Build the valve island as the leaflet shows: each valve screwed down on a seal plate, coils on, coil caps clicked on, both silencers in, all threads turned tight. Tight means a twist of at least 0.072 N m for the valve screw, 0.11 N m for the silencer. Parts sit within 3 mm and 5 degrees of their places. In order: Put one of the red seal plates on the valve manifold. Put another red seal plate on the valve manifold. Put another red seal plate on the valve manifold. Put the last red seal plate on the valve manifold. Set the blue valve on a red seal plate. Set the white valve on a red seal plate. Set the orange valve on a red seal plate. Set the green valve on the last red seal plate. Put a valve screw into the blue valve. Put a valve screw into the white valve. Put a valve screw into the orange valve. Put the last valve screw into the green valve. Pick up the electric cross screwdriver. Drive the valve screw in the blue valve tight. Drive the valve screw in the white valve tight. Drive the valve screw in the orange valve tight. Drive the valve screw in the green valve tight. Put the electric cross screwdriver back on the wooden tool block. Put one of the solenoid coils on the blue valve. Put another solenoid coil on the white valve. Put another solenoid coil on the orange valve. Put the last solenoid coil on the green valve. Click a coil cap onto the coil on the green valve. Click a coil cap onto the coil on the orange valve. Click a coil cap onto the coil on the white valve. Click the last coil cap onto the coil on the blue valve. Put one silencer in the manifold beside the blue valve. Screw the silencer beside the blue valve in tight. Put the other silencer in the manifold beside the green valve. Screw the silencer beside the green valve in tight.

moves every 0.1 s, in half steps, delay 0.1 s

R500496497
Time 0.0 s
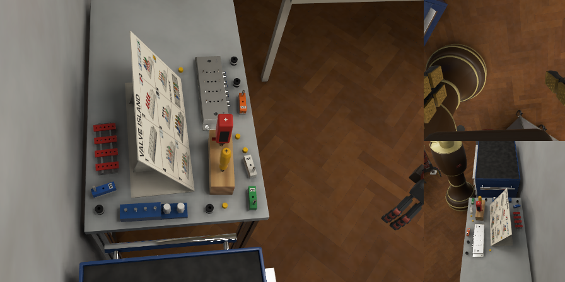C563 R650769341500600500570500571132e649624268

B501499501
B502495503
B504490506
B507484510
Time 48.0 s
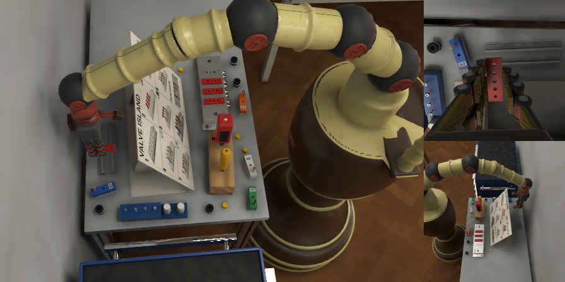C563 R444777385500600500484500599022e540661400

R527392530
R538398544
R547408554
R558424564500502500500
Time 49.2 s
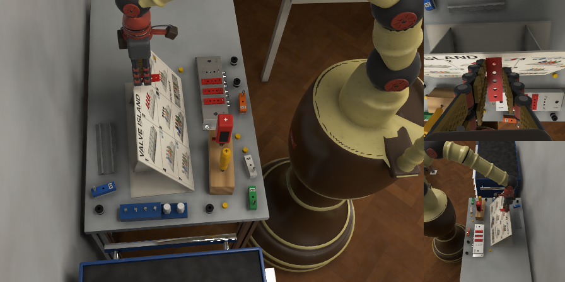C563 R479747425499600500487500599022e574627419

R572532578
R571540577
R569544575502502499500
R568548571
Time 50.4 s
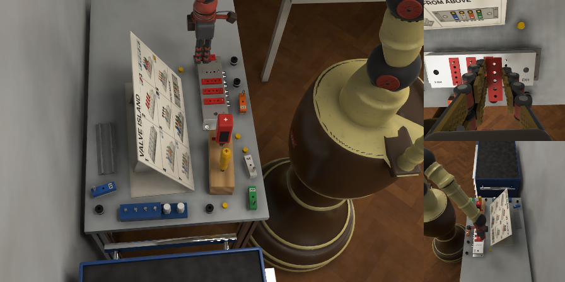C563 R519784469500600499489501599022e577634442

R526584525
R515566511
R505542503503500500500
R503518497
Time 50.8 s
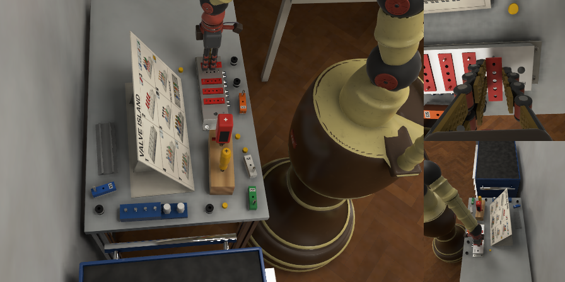C563 R523800474500600499490501600022e572641448

hold
hold
hold
hold
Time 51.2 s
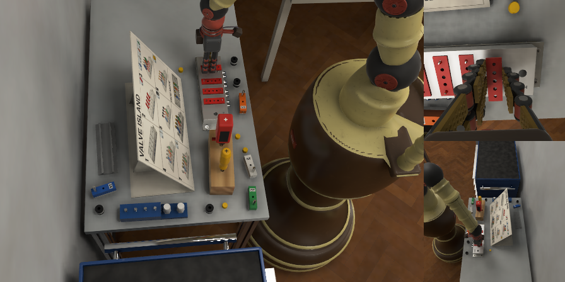C563 R523802474500600500490500600022e571643448

hold
R500496497
R501496494
hold
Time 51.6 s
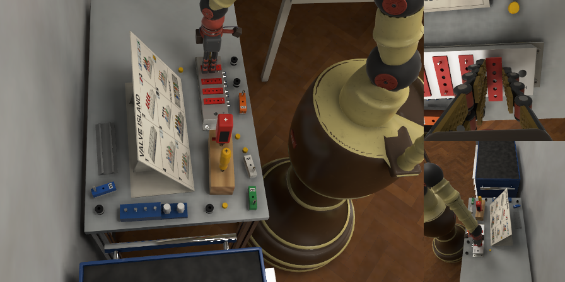C563 R523802474500600500490500600022e571643448

hold
hold
R503502497
R503508497
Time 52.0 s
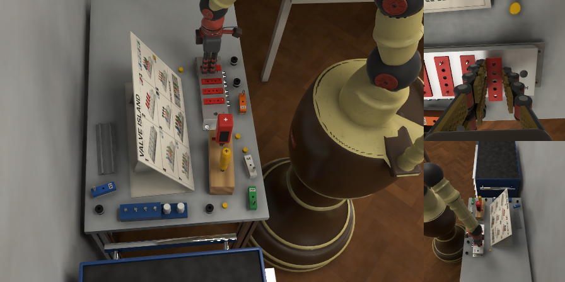C563 R523802474500600500490500600022e571643448

R503512497
R502514499
R502514499
R502514499
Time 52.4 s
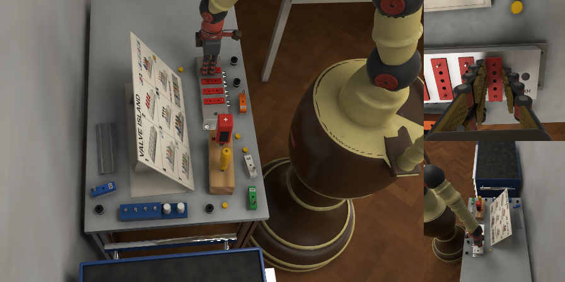C563 R523806473500600500490500600022e569646449

hold
R503500497
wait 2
R503500497500500500510
R503500497500500500505
hold
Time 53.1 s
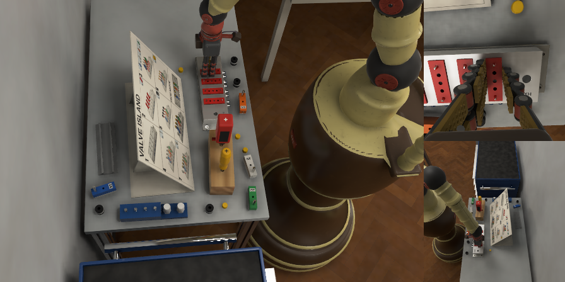C563 R523807473500600500490500600022e568646449

hold
hold
hold
hold
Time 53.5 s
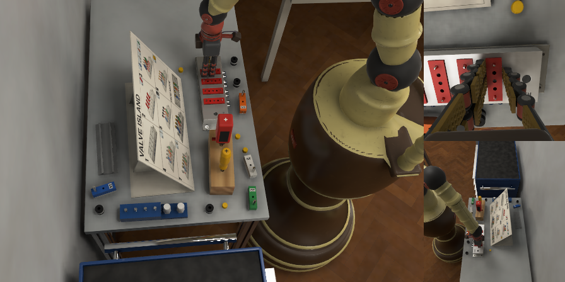C563 R523807473500600500490500600026e568646449

hold
R503480497
R501458494501500502510
R493426488
R487408475500498500500
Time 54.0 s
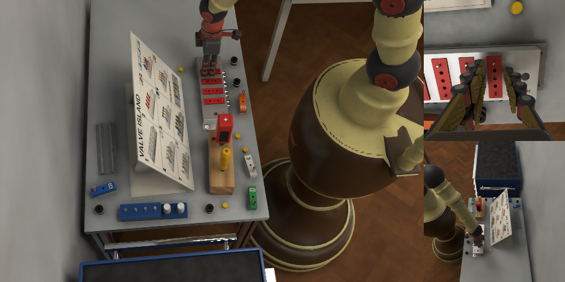C563 R523802473500600500490500600027e572641446

R475400461
R467406447499496498500
R458414439499494498500
R454420434
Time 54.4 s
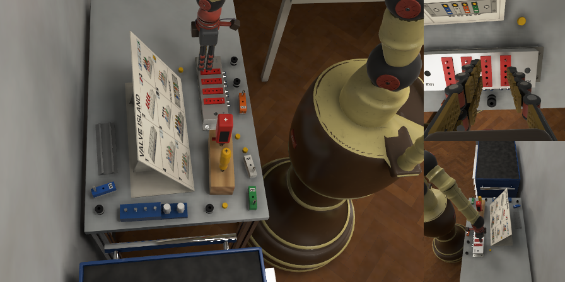C563 R517782464499600501488499599036e579631436

R451424431497496500500
R450428427497494500500
R449434423500494500500
R445438421500494500500
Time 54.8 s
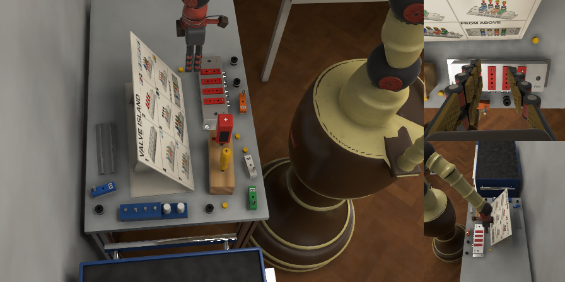C563 R507769451500600500485500599037e581627429

R444442419497494500500
R444446419497494500500
R444450419498494501500
R443454418498494501500
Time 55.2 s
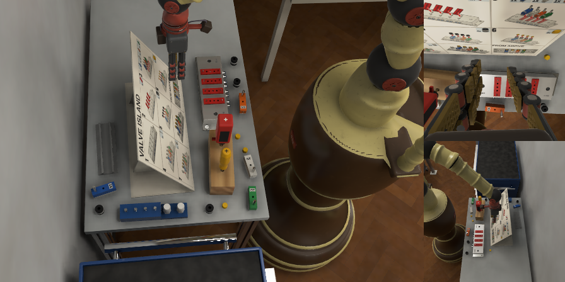C563 R494755432500600501480499598037e579625420

R441458416498494501500
R440464415498494501500
R439470413498492501500
R439476413497492500500
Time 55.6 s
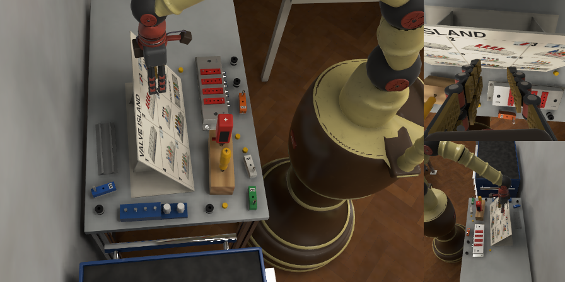C563 R482748416500600501476499597037e574626414

R439484413497494500500
R438490411498494501500
R439500410498494501500
R439510413498494501500
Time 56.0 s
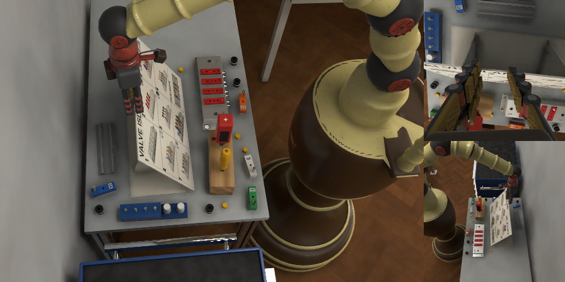C563 R469745397501600500471500596037e565633406

R441526419498492501500
R444540422
R450558430500494503500
R458572439
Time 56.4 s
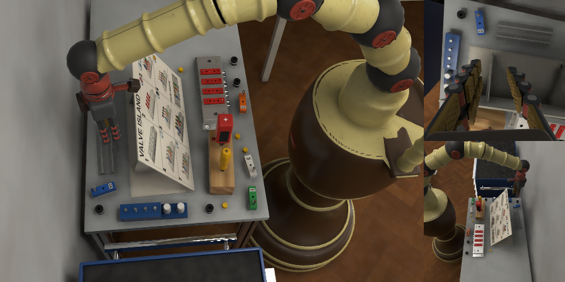C563 R454752376501600501466500594037e550648395

R468586454497496503500
R475594466
R485602481498498501500
R492606491
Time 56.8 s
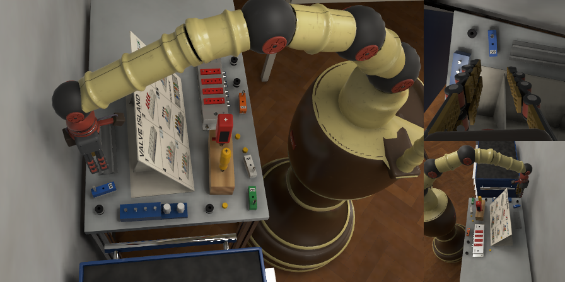C563 R447768367501600500464500593037e543660391

R497606497
R501598502
R504576505
R504550505
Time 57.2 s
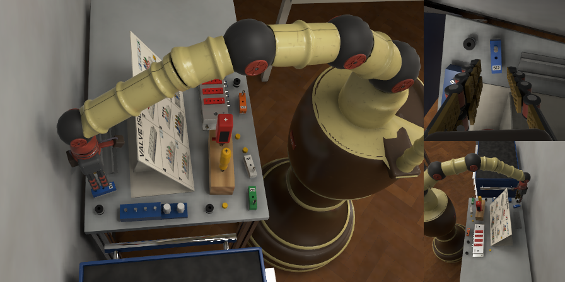C563 R446793365501600500463500593037e536675388

R501522504
R504504505500500503500
hold
hold
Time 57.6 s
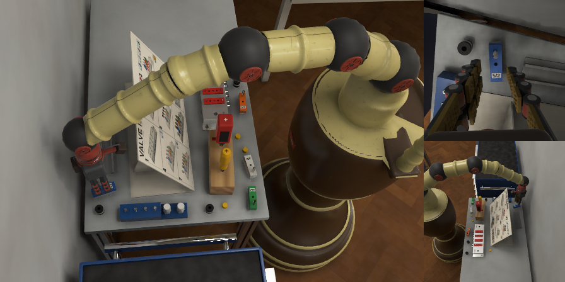C563 R446798365500600500463500593037e536676388

Re485514497
R501498502
R501512502
R501536504
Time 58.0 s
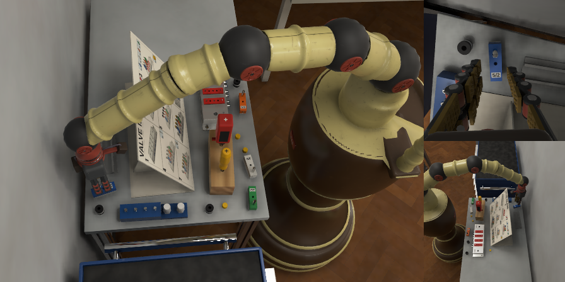C563 R446798365500600500463500593037e535677388

R501552504
R501552504
R503542503
R504528502
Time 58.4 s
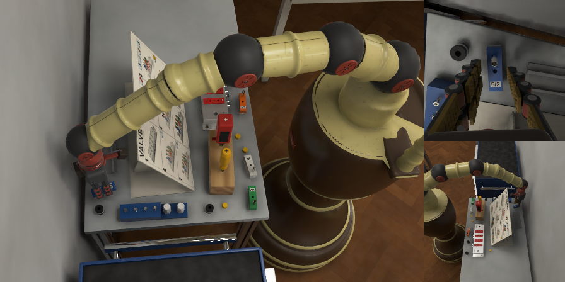C563 R445809365500600500463500593037e533684387

R504512502
R503502503
hold
R501496502500500500483
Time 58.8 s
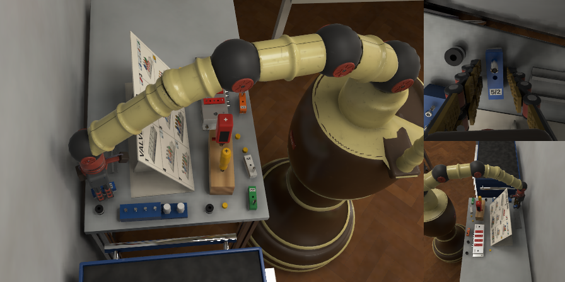C563 R446813366500600500463500593037e532686387

hold
hold
hold
hold
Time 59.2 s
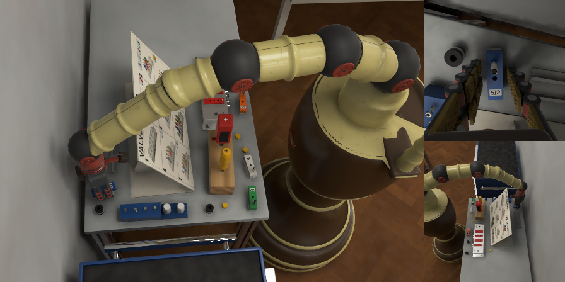C563 R445813365500600500463500593034e532686387

hold
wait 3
R503496503500500500496
hold
hold
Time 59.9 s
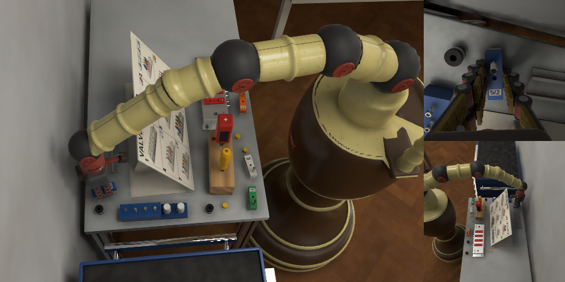C563 R445813366500600500463500593022e532686387

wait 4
R504496502
R504496505
R504496505
hold
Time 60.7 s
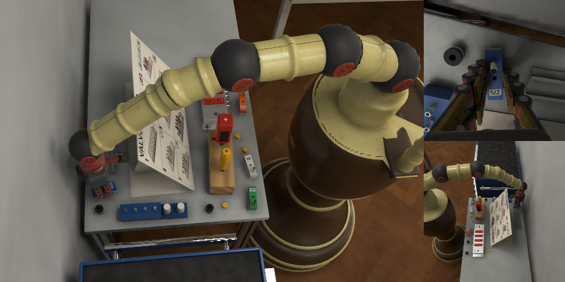C563 R446813366500600500463500593022e532686387

hold
R503472503498500501490
R503444503
R501408502
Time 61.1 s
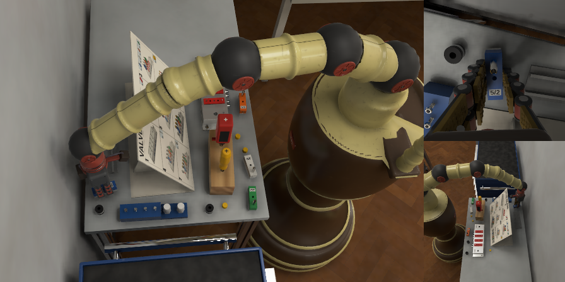C563 R446810366500600500463500593022e533684388

R504392502
R503384500
R503384503500500497500
R505384506
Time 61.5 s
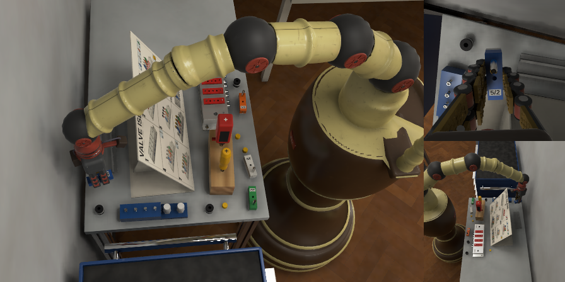C563 R446785366499600500463500593021e539668389

R509384511
R520386518500502500500
R529390526
R538396536500504497500
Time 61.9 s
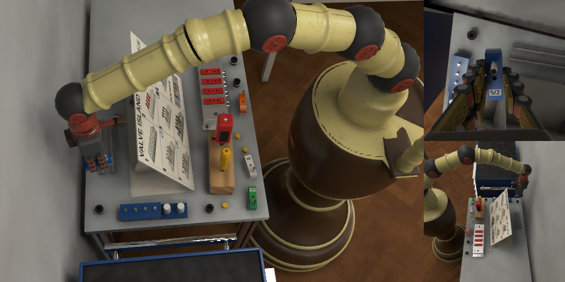C563 R449765368499600500464500593021e544657391

R545404546500506497500
R557418554500506497500
R566430562502506499500
R574446571502506499500
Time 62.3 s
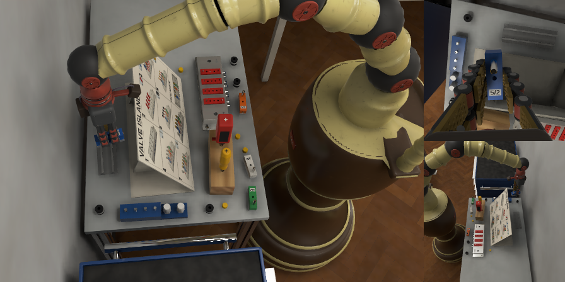C563 R461745380499600500468500595021e559638399

R579460575499508498500
R582478578500508497500
R582490578502508499500
R583504579502508499500
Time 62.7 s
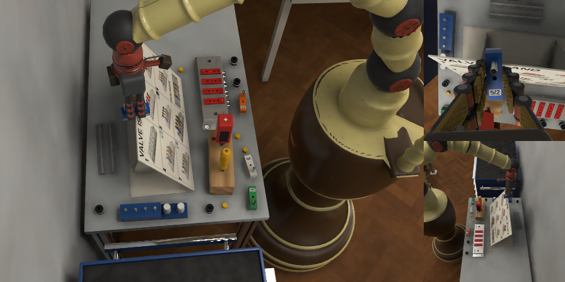C563 R475740393499600499472500596021e570628405

R583512579500508497500
R582520578500508497500
R579528575502508499500
R578536573502506499500
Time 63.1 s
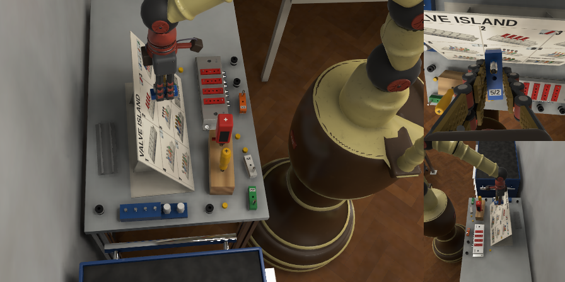C563 R492744410499600499478501598021e582621412

R577544571502506499500
R571550568502508499500
R569554565502508499500
R568562561502506499500
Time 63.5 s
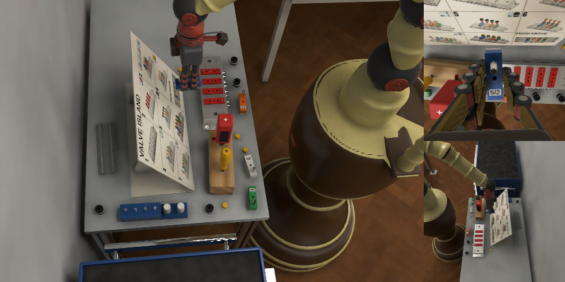C563 R508754424500600499483501599021e590619417

R564566559502504499500
R560574554502506499500
R555580551
R548588543501504502500
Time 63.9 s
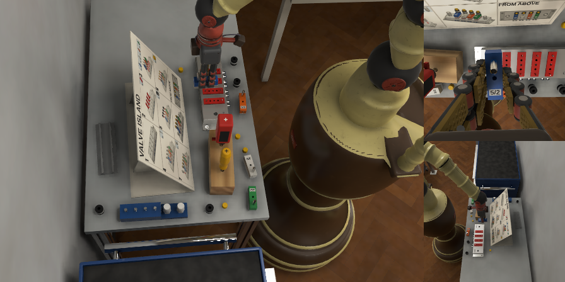C563 R522772438500600499488501599021e588623424

R542592535501504502500
R532594526
R520588518502502499500
R509568508
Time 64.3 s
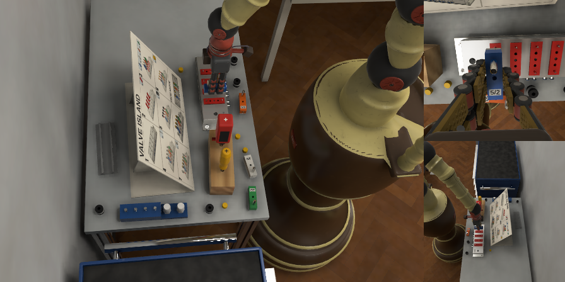C563 R528790444500600499490501599021e581629429

R504544502501500502500
R504518499
R503502497
hold
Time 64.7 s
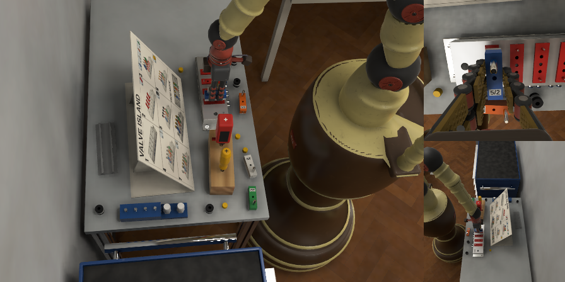C563 R529799445500600500490500600021e575636431

hold
hold
hold
hold
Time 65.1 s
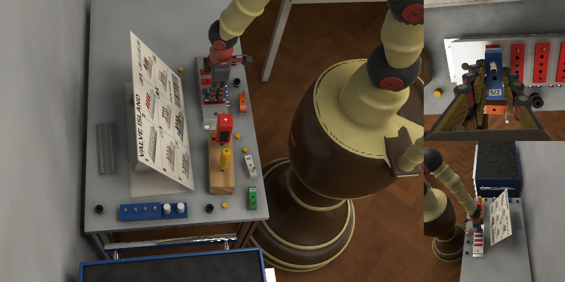C563 R529799444500600500490500600021e574636431

R500496497
hold
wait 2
R502502499
R502506496
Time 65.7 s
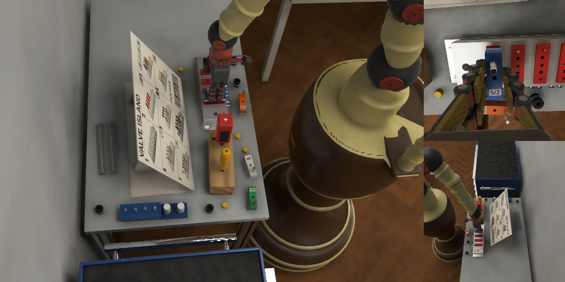C563 R528799444500600500490500600021e574636431

R502508496
R502510499
R503512500
R502512499
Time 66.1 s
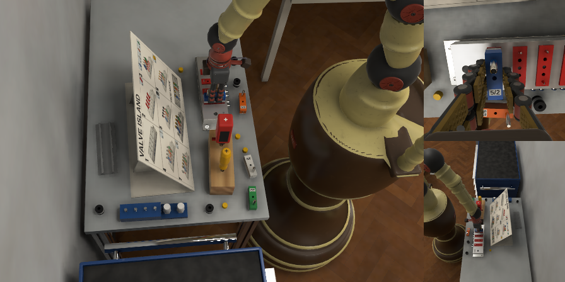C563 R528801444500600500490500600021e573638431

R502506499
hold
hold
R502502499500500500510
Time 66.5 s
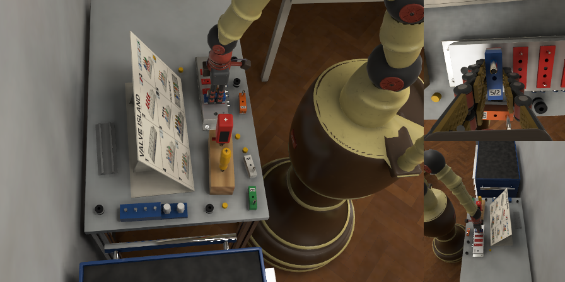C563 R528803444500600500490500600021e572639431

R502502499500500500506
hold
hold
hold
hold
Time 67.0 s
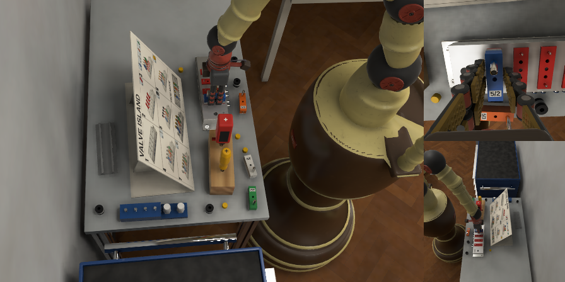C563 R528803444500600500490500600028e571639431

hold
hold
hold
hold
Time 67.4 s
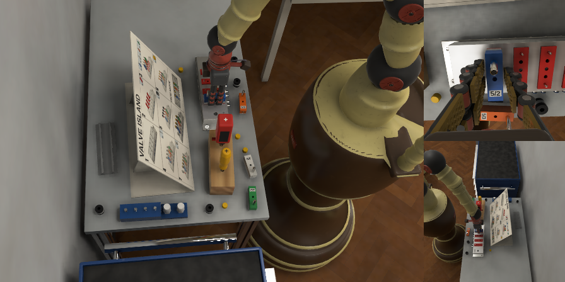C563 R528803444500600500490500600028e571639431

R502476499
R502450499
R504416499
R510396497500494500509
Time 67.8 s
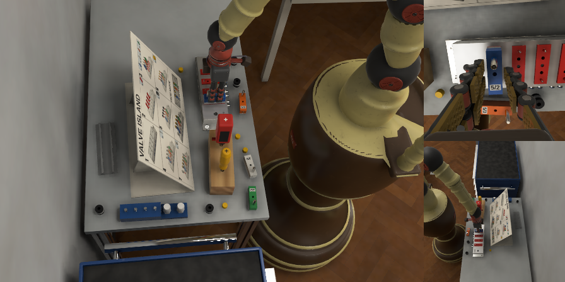C563 R528797444500600500490500600028e574636431

R527388483500480500500
R549398468500462500500
R570424453500444500500
R583450440500430497500
